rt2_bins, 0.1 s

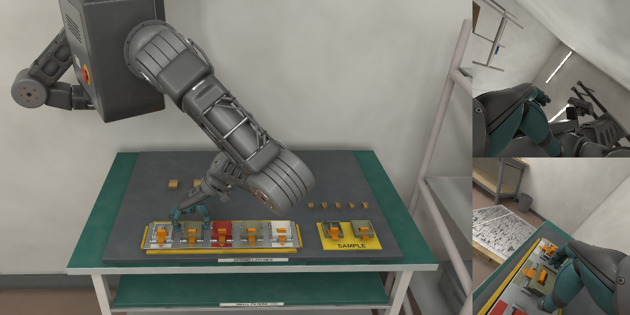R 102 -148 59, -1 0 -100, -87 49 1, 67, tips 15 6 124, 24 88 126, 7 88 125, -10 40 65. L 146 147 518, -40 -20 90, -79 57 -22, 96, tips 15 12 123, 21 -106 124, 4 -106 125, -13 -107 122. Base. Camera -231 -990 873, 42 73 -54, 87 -50 0

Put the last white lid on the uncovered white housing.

0 131 131 136 128 128 128 76 128 128 128 128 128 128 128 128 128 128 128 128 128 128 128 128 128 128 0 128 128 128 128 128 128 128 128 128 128 128 128 128 128 128
